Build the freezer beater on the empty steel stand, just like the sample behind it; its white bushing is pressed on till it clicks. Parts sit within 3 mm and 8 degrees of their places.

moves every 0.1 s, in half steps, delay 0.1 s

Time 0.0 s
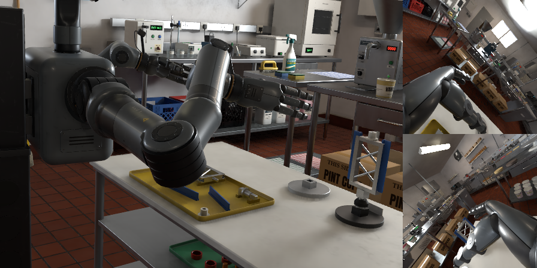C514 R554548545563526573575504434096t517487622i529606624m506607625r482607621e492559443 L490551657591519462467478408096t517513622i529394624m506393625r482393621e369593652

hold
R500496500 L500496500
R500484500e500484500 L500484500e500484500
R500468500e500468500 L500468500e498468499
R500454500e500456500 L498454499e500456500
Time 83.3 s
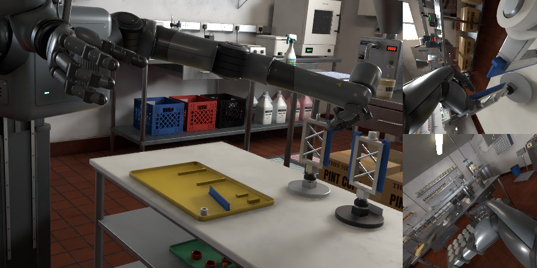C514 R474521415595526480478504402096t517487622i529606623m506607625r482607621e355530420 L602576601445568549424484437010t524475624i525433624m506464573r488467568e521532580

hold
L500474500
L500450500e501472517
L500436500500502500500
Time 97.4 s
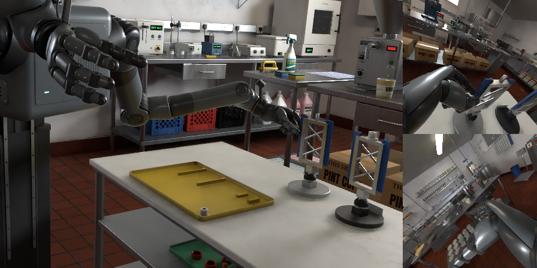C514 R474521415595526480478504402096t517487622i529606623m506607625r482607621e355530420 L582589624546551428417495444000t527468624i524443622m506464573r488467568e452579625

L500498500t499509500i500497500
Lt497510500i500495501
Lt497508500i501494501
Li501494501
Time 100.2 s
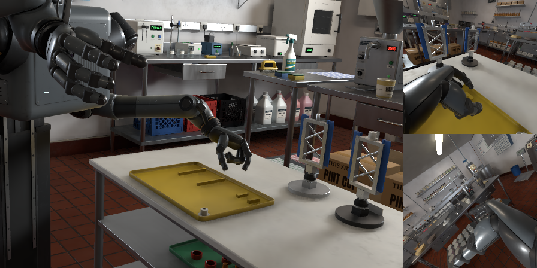C514 R474521415595526480478504402096t517487622i529606623m506607625r482607621e355530420 L527609578505576435400502494020t524481624i526426624m506464573r488467568e410574620

L442536424511520502500
L445532431511520502500
L451528440511518502500
L466522457506512502500
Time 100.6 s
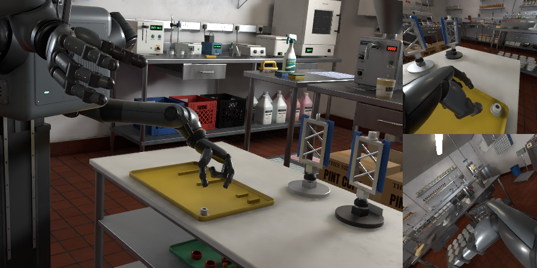C514 R474521415595526480478504402096t517487622i529606623m506607625r482607621e355530420 L514616563496581441400501508020t524481624i526426624m506464573r488467568e405573616

L480514473503508502500e497494505
L489506488502504501500e501492513
hold
hold
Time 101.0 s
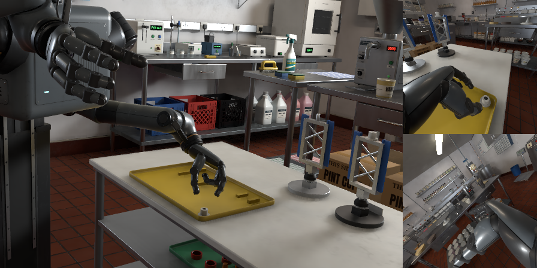C514 R474521415595526480478504402096t517487622i529606623m506607625r482607621e355530420 L511618559494582443401500511020t524481624i526426624m506464573r488467568e404572617

hold
Lt500496500i500504500
hold
hold
hold
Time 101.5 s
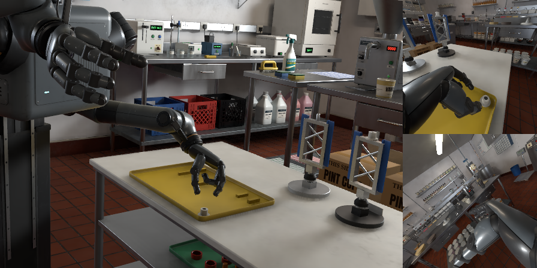C514 R474521415595526480478504402096t517487622i529606623m506607625r482607621e355530420 L511618559494582443401500511014t525477624i526429624m506464573r488467568e404572617

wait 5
L496508476e503506492
L494518453e507510493
L495528456e508512491
L495532471e504512486
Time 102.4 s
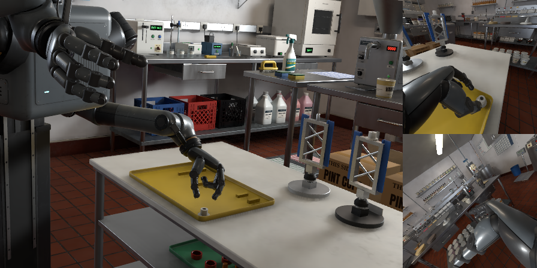C514 R474521415595526480478504402096t517487622i529606623m506607625r482607621e355530420 L510621553493582443401500511014t525477624i526429624m506464573r488467568e406574615

L497532486e501510487
L499526494e502504494
L500514500e503502499
hold
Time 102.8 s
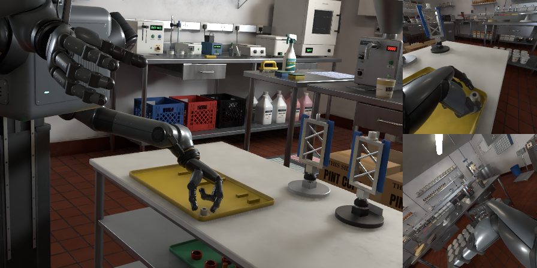C514 R474520415595526480478504402096t517487622i529606623m506607625r482607621e355530420 L510627550494582443401500511014t525477624i526429624m506464573r488467568e406575614

hold
hold
Lt499492500i500503500
hold
Li500503500
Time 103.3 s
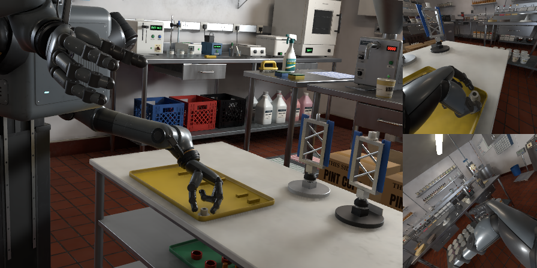C514 R474521415595526480478504402096t517487622i529606623m506607625r482607621e355530420 L510627551494582443401500511010t524474624i526431624m506464573r488467568e406575614

Li500503500
Li500503500
Li500503500
Li500503500
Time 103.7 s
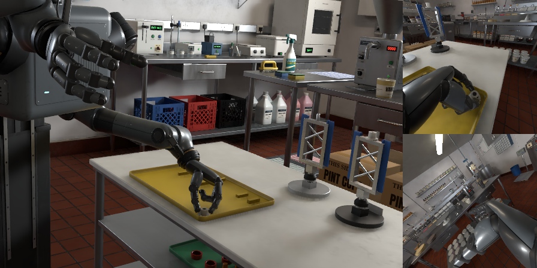C514 R474521415595526480478504402096t517487622i529606623m506607625r482607621e355530420 L510627551494582443401500511004t524470624i525435624m506464573r488467568e406575614

Li500503500
Li500503500
Lt501499500i500503500
Lt501498500i500503500
Lt501497500i500503500
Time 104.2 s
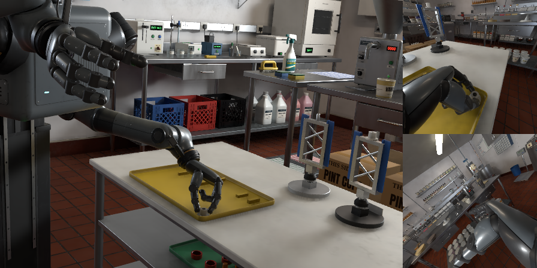C514 R474521415595526480478504402096t517487622i529606623m506607625r482607621e355530420 L510627551494582443401500511003t524470624i525437625m506464573r488467568e406575614

L500496500t501495499i500503500
L503476502t500494499
L509452508t500494498i500504499
L528440523500496500500
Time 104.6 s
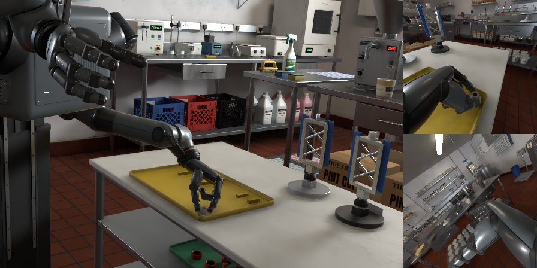C514 R474521415595526480478504402096t517487622i529606623m506607625r482607621e355530420 L510624551494582443401500511002t524469624i525437626m506464573r488467568e406575615

L549440539500492500500
L563442550498490499500
L568446553498488499500
L570446555500488500500
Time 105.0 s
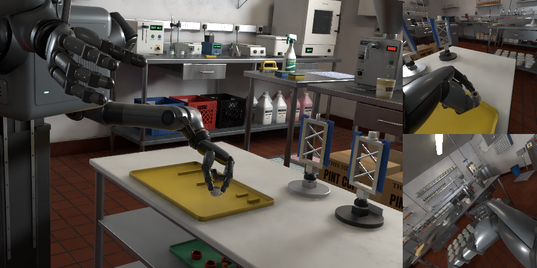C514 R474521415595526480478504402096t517487622i529606623m506607625r482607621e355530420 L521611560497582442400500505002t524468624i525437626m506464573r488467568e414576620

L568446556500488500500
L568444556500488500500
L568446556500488500500
L570446555500488500500
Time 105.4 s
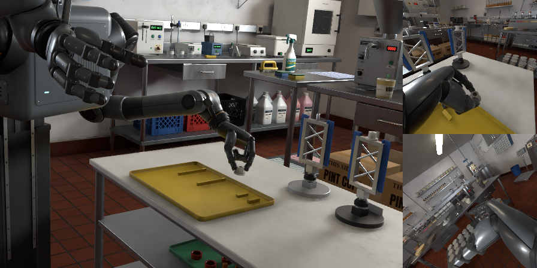C514 R474521415595526480479504402096t517487622i529606623m506607625r482607621e355530420 L536599571502581442400500497002t524468624i525437626m506464573r488467568e427578625

L570446555500488500500
L568446556501488498500
L568446556501488498500
L568446556500488500500
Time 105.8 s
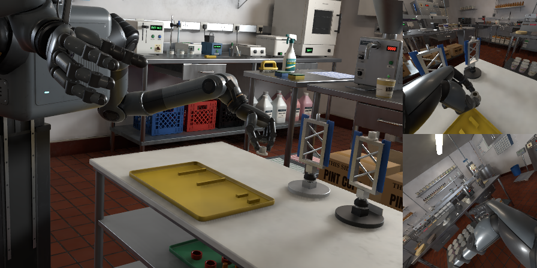C514 R474521415595526480478504402096t517487622i529606623m506607625r482607621e355530420 L550589582506581442401500489002t524468624i525437626m506464573r488467568e438577628

L570446555500488500500
L570446555501488498500
L567446555501488498500
L568446556500488500500
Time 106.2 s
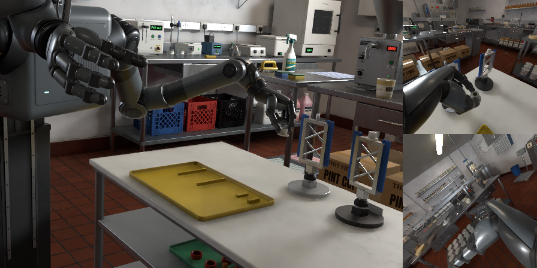C514 R474521415595526480478504402096t517487622i529606623m506607625r482607621e355530420 L567576595512581443402500479002t524468624i525437626m506464573r488467568e456572632

L568446556500488500500
L570446555501488498500
L568448553501488498500
L561460549500488500500
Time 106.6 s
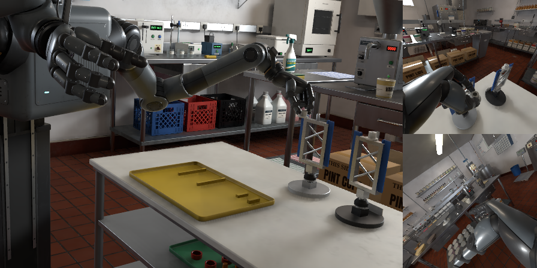C514 R474521415595526480478504402096t517487622i529606623m506607625r482607621e355530420 L582564607517581444404500471002t524468624i525437626m506464573r488467568e471565633

L549476541500490500500
L528502523
L509520508
hold
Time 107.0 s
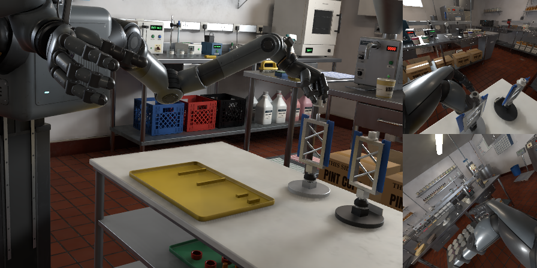C514 R474521415595526480478504402096t517487622i529606623m506607625r482607621e355530420 L591561614519581445406499467002t524468624i525437626m506464573r488467568e476562633

L500506500
hold
hold
hold
hold
